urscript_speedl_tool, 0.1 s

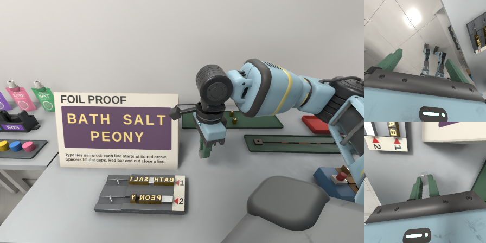R 65 369 336, -1 100 -1, -24 1 97, 16. L -316 142 -36, 0 100 -1, 76 0 65, 110. Base. Head -40 38. Camera 1248, 0 61 79, 100 0 0

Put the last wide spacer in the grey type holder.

speedl(in_tool([0.239, -0.087, 0.008, 0.03, -0.01, 0.29]), a=5) # right
rq_move(255) # right
speedl(in_tool([0.000, 0.000, 0.000, 0.00, 0.00, 0.00]), a=5) # left
rq_move(0) # left
set_base([0.000, 0.000, 0.00])
set_head([0.00, 0.00])
